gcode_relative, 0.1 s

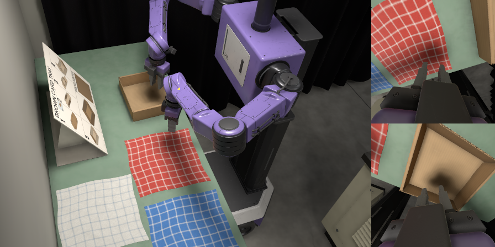R 376 -174 107, 1 0 -100, 62 -78 1, 29. L 379 64 100, 1 2 -100, -55 -83 -2, 30. Base. Camera 706 937 1185, -26 -60 -75, -94 33 7

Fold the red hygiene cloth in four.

T1 G91 G1 X-3.7 Y15.2 Z-0.2 A-0.1 B-0.1 C4.0 S29.1
T2 G91 G1 X-3.0 Y15.2 Z-0.8 A0.0 B0.0 C-4.1 S30.0
